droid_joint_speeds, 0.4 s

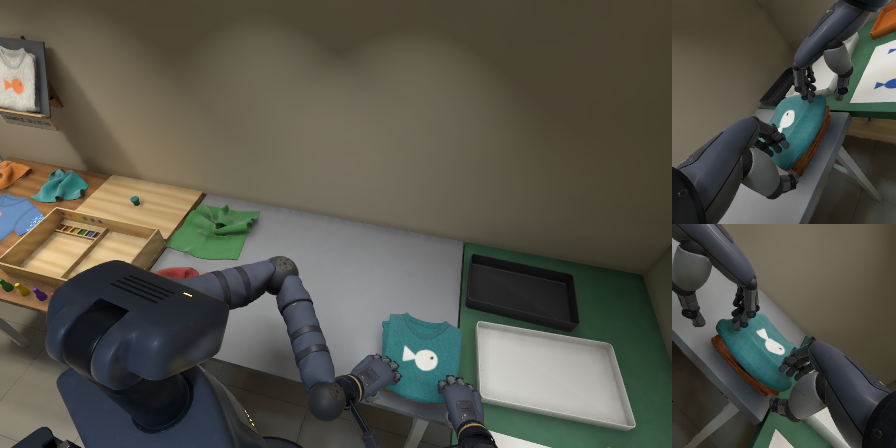R joints 75 77 -103 116 85 -13 -13, 482 -240 90, 22 21 -95, 66 69 31, 38, tips 15 21 125, 21 74 125, 4 74 125, -13 74 122, -27 76 110. L joints 67 -1 -101 112 14 -105 102, 409 -118 90, 27 -2 -96, -96 10 -27, 38, tips 15 -20 124, 21 -73 125, 4 -74 125, -13 -74 122, -27 -76 109. Torso joints 673. Base. Camera 92 -304 1020, 47 51 -72, 72 -70 -2

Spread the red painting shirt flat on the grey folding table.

[0.21, 0.01, 0.21, 0.12, -0.32, -0.61, 0.68, 0.52, 0.002, -0.007, 0.000, 0.000, 0.005, 0.000, 0.000, 0.008, 0.000, 0.000, 0.008, 0.000, 0.000, 0.005, 0.000, 0.15, 0.24, 0.32, 0.30, 0.42, 0.16, -0.36, 0.52, 0.000, 0.007, 0.000, 0.000, -0.005, 0.000, 0.000, -0.008, 0.000, 0.000, -0.005, 0.000, 0.000, -0.007, 0.000, 0.000, 0.000, 0.000, 0.000]
